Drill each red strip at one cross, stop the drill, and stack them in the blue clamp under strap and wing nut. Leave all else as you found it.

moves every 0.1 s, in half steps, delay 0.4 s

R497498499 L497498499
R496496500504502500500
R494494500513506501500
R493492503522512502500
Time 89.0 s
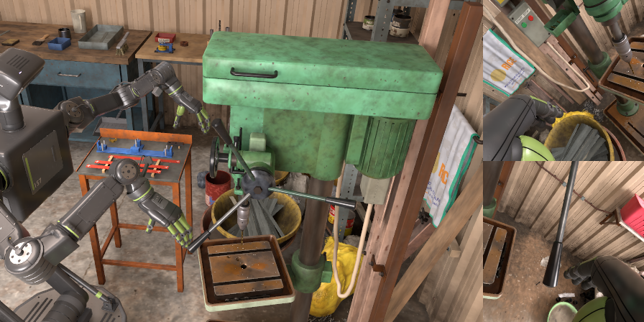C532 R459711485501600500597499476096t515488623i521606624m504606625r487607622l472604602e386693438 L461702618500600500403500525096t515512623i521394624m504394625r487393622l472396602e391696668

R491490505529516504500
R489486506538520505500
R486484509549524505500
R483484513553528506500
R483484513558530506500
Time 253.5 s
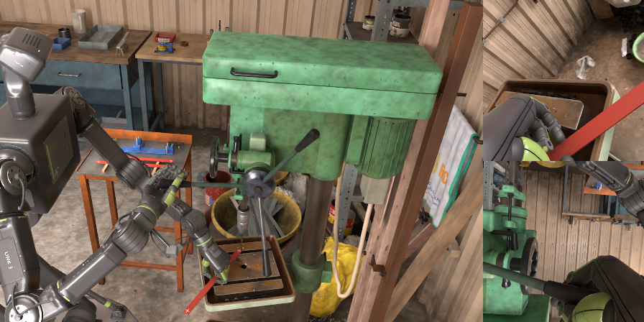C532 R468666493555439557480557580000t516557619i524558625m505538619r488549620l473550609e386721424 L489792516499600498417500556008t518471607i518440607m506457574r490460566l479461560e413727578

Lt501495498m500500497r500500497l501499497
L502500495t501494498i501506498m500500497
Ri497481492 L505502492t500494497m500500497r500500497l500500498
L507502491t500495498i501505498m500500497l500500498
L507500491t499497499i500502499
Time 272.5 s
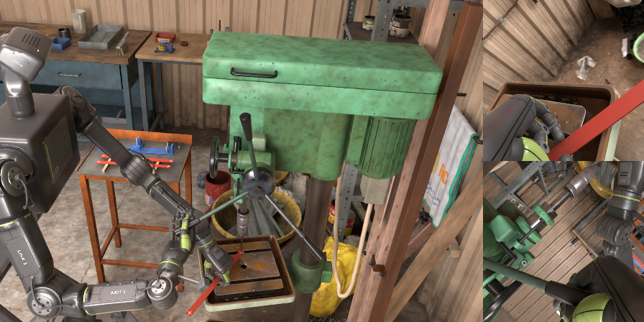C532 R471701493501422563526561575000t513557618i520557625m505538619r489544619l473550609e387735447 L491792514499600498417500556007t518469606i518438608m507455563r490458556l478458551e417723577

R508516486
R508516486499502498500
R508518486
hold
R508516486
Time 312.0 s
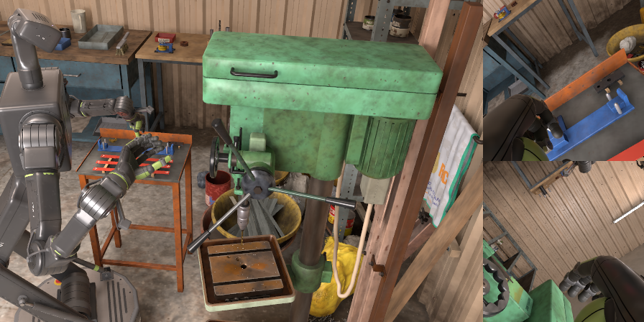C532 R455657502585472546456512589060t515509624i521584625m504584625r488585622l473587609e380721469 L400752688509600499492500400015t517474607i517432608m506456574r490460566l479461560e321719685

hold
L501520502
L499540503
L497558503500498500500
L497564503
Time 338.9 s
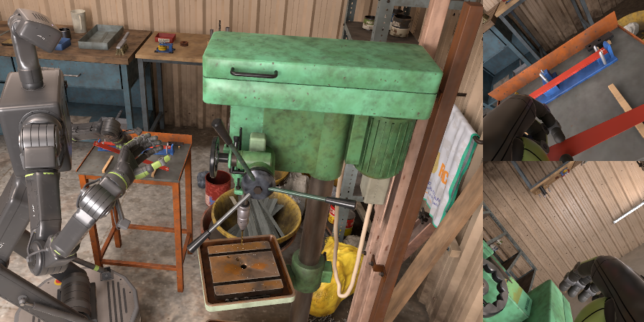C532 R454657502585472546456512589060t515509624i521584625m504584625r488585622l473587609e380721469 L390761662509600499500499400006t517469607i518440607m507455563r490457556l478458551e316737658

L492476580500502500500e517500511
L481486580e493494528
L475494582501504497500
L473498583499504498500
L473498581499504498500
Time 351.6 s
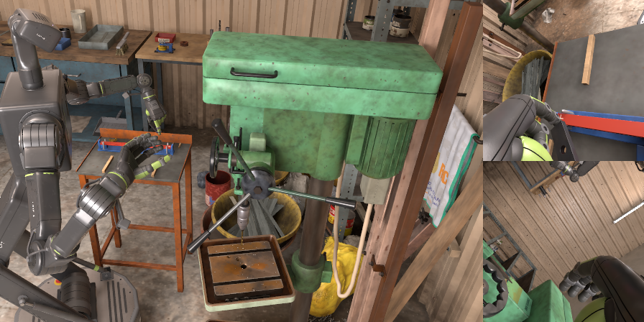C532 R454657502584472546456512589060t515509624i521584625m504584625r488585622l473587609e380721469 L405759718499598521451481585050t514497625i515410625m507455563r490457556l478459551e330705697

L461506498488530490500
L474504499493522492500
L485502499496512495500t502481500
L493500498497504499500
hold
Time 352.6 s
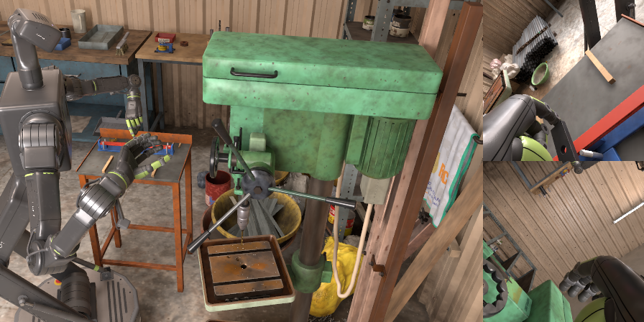C532 R454657502585472546456512589060t515509624i521584625m504584625r488585622l473587609e380721469 L386762717519598498504501600050t515497625i515410626m507455563r490457556l478459551e326704697

L501516497502502499500
L499512498
L498510501
L500508500
hold
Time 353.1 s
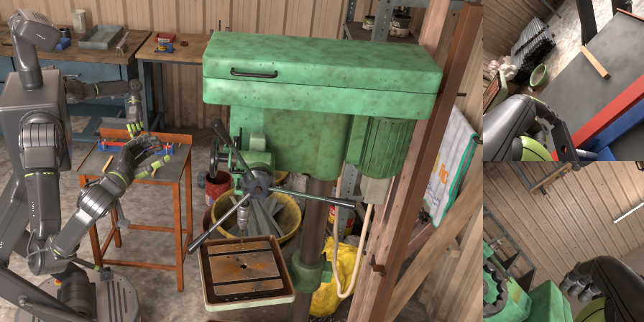C532 R454657502585472546456512589060t515509624i521584625m504584625r488585622l473587609e380721469 L387768716519598497506502600050t515497625i515410626m507455563r490457556l478459551e328706696

hold
L499498498
hold
hold
L499504498
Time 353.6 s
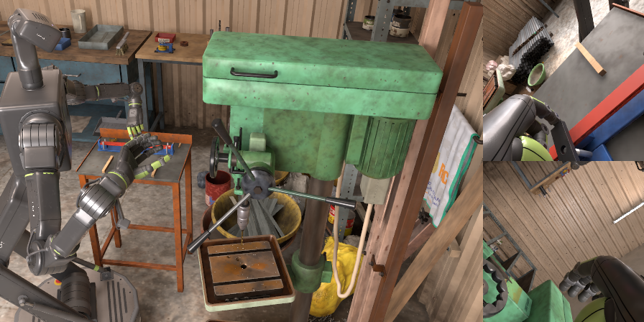C532 R454657502585472546456512589060t515509624i521584625m504584625r488585622l473587609e380721469 L387771716519598498506501600050t515497625i515410626m507455563r490457556l478459551e329707695

L499510498t499481499
L500512500
L500514500
L499514498
L499512498t500483500i501517500
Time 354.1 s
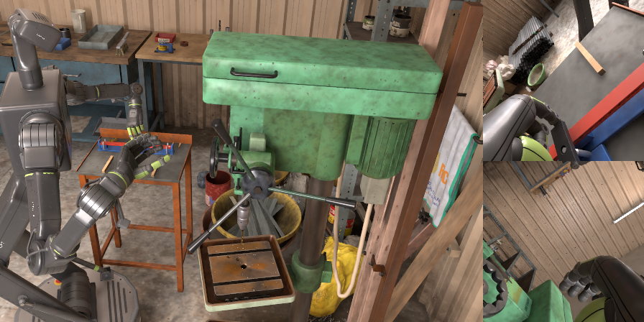C532 R454657502585472546456512589060t515509624i521584625m504584625r488585622l473587609e380721469 L387772716519598498506501600050t515498625i515410626m507455563r490457556l478459551e329708695

Lt500484500i501515500
Lt501485500i501514500
hold
Lt501486500i501513500
L500500500t500490500i500510500
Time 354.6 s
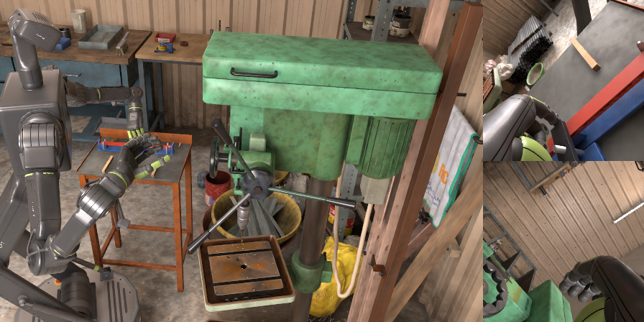C532 R454657502584472546456512589060t515509624i521584625m504584625r488585622l473587609e380721469 L387776716519598498506501600050t515498624i515410626m507455563r490457556l478459551e331709694

Lt500496500i500503500
Lt500501500i500499500
Lt500503500i500497500
Lt500505500i500495500
Lt500506500i500493500m500501505r500502504l500500503
Lt500504500i500495500m500501506r500501503l500501503
L499498498t500501500m500500506r500502506l501502506
L499494498m500500506r500501504
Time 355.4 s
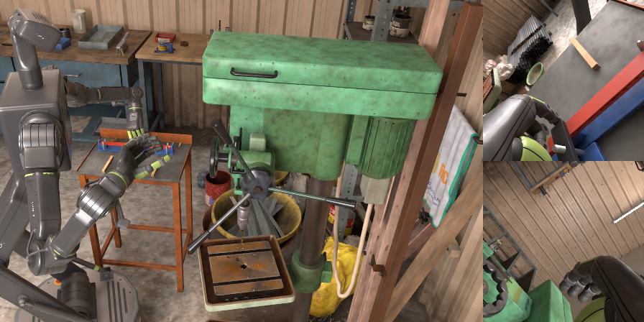C532 R454657502585472546456512589060t515509624i521584625m504584625r488585622l473587609e380721469 L387776716519598498506501600054t515501624i515407625m507455563r490457556l478459551e331709694

L500478500m500500505l500500503
L498460501m500500504r500500502l500500502
L494448500499496503500r500500502l500500502
L485448501499490503500r500500502
L468468506498480505500r500500502
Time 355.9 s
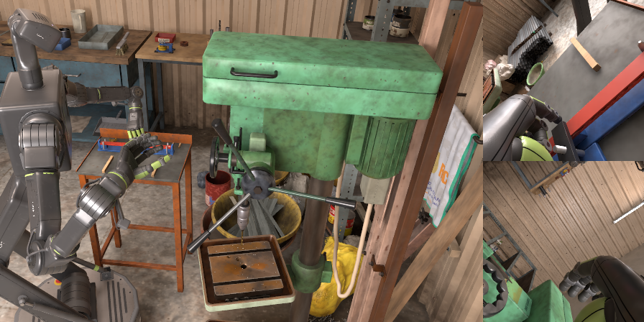C532 R454657502585472546456512589060t515509624i521584625m504584625r488585622l473587609e380721469 L387775716519598498506501600061t515505624i515401625m507456571r490460562l479461557e331709694

L450488510496468508500
L437498515497456510500
L427498517496450512500
L425498515496450512500
L426498515496452512500
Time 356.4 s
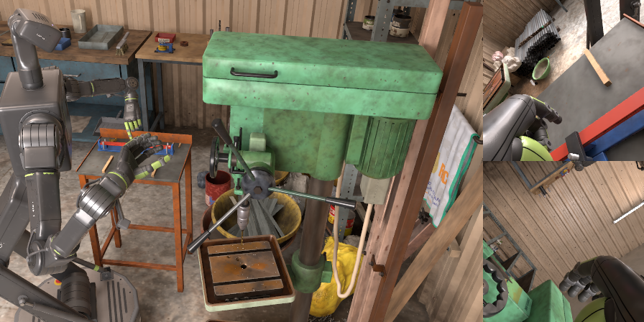C532 R454657502584472546456512589060t515509624i521584625m504584625r488585622l473587609e380721469 L382765717516599499495502600061t515505624i515401625m507456574r490460565l479461559e323704697

L438500512498458511500
L450500510497466510500
L462500508498476507500
L474500505500484506500
L488498502500492504500
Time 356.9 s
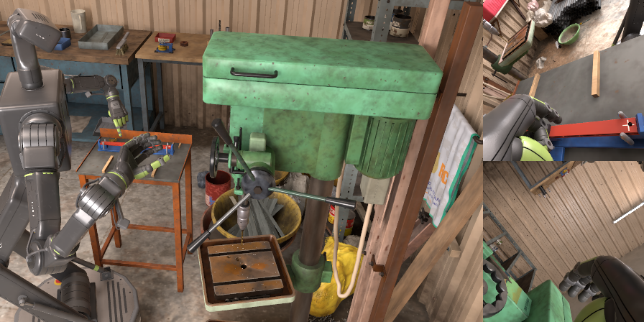C532 R454657502584472546456512589060t515509624i521584625m504584625r488585622l473587609e380721469 L362765722505600500451502587061t515505624i515401625m507456574r490460565l479461559e305700694

hold
L500498500500500500500
hold
hold
Lt500501500i501499500m499501504
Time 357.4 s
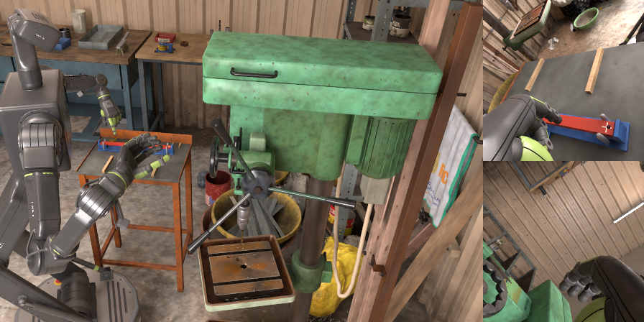C532 R454657502584472546456512589060t515509624i521584625m504584625r488585622l473587609e380721469 L354765724500600500437500577061t515505624i515401625m507456574r490460565l479461559e298699690

Lt500503500i504497500m498496523
L502500499t500505500i507494500m498472544
Lt500506499i507494499m501448543
Li502497499m503449525
Li502499499m501464506
Li501500500m500483500
hold
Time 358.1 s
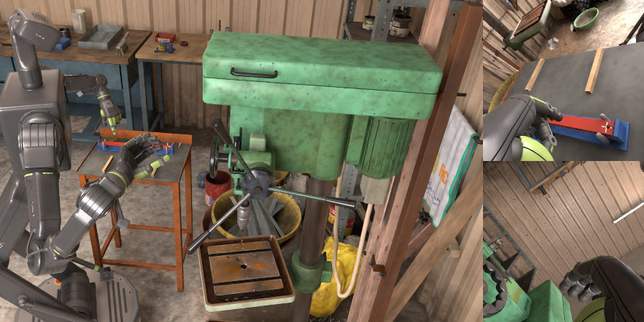C532 R454657502584472546456512589060t515509624i521584625m504584625r488585622l473587609e380721469 L354765724500600500437500578069t515508624i520397625m505451600r490460565l479461559e298699690

Lt500495501i500508501m500507500
L501508502500498500500t500484501i500515501m500512500
L501516504t500485501i500514500m500512500
L501520504500498500500t500488500i500512500m500512500
L500520506500498500500t500488500i500513500m500512500
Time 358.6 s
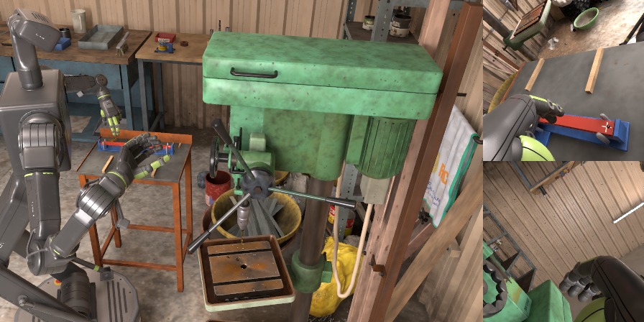C532 R454657502584472546456512589060t515509624i521584625m504584625r488585622l473587609e380721469 L354765724500600500437500578096t515512623i524395624m506395625r490460565l479461559e298699690

L500522506500498500500t500487500i500513500m500512500
L500520506500496500500t500488500i500512500m500512500
L502520506t500490500i500511500m500512500
L501518504t500491500i500505500m500511500
L501510502t500498500i500504500m500505500
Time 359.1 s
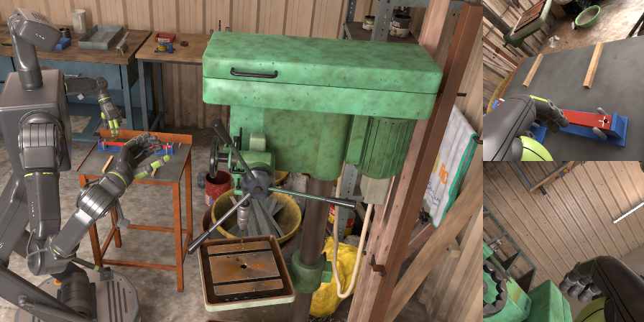C532 R454657502584472546456512589060t515509624i521584625m504584625r488585622l473587609e380721469 L354770726500600500435500576059t515490624i523418625m506415625r490460565l479461559e300702690

Lt500497500m500503500
hold
L500500500t501493498i500503499m500504499r500500499l500500499
L501506502t500497500i500501500m500501500r500500501l500501500
L501514504t501494499i500503500m500503499r500500499l500500499
